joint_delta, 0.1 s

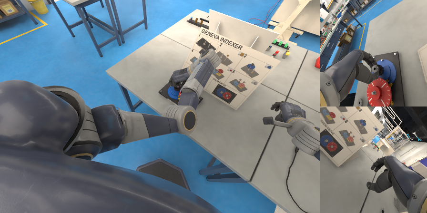R joints 71 85 -118 103 9 -35 82, 550 -328 136, 34 -9 -94, 94 2 34, 43, tips 15 18 124, 24 76 125, 6 76 125, -10 40 66, -22 39 60. L joints -36 60 49 42 -76 -102 104, 569 139 87, 0 -1 -100, 21 -98 1, 20, tips 16 -30 124, 23 -65 125, 6 -65 124, -10 -40 64, -21 -40 58. Torso joints 597. Camera 95 26 661, 45 22 -87, 43 -90 0

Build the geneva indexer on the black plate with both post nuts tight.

R499500500501500499500499t500501500i500499500m500500500r500500500l500500500 L437415475657542584277484t502474490i499512496m500511496r500500497l500500499
